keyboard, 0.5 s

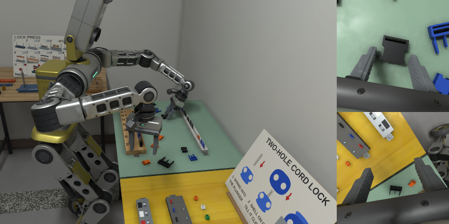R -46 568 831, 0 100 -1, -98 0 21, 70. L 51 773 1487, -49 87 -9, -18 0 98, 54. Base. Camera 790, 3 45 89, 100 -7 0

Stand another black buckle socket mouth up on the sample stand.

L> x24
